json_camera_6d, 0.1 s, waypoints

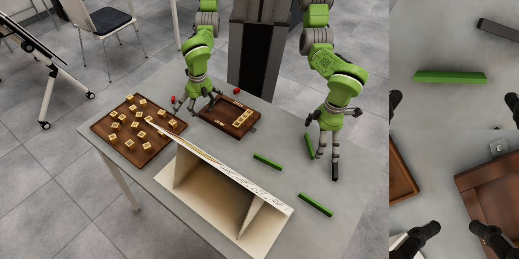R 21 -80 983, 7 62 78, 88 -41 25, 126, tips 18 -104 128, 18 104 128, -18 24 147, -18 -24 147. L 419 30 875, 6 63 77, -2 77 -63, 126, tips 18 99 131, 18 -104 128, -18 -67 147, -18 67 147. Base. Camera 782, -6 -63 -77
{"right": {"position": [0.021, -0.080, 0.983], "rotation": [-0.474, -0.667, 0.575, 0.878, -0.408, 0.249], "gripper": 0.126, "thumb": [0.018, -0.104, 0.128], "index": [0.018, 0.104, 0.128], "middle": [-0.018, 0.024, 0.147], "ring": [-0.018, -0.024, 0.147]}, "left": {"position": [0.419, 0.030, 0.875], "rotation": [0.998, -0.023, -0.062, -0.022, 0.773, -0.634], "gripper": 0.126, "thumb": [0.018, 0.099, 0.131], "index": [0.018, -0.104, 0.128], "middle": [-0.018, -0.067, 0.147], "ring": [-0.018, 0.067, 0.147]}, "base": [0.000, 0.000, 0.000]}

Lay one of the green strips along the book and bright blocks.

{"right": {"position": [-0.127, -0.052, 0.974], "rotation": [-0.987, -0.081, 0.143, 0.153, -0.769, 0.621], "gripper": 0.126, "thumb": [0.018, -0.104, 0.128], "index": [0.018, 0.104, 0.128], "middle": [-0.018, 0.023, 0.147], "ring": [-0.018, -0.024, 0.147]}, "left": {"position": [0.419, 0.030, 0.875], "rotation": [0.998, -0.017, -0.066, -0.029, 0.776, -0.630], "gripper": 0.126, "thumb": [0.018, 0.099, 0.131], "index": [0.018, -0.103, 0.128], "middle": [-0.018, -0.067, 0.147], "ring": [-0.018, 0.068, 0.146]}, "base": [0.000, 0.000, 0.000]}
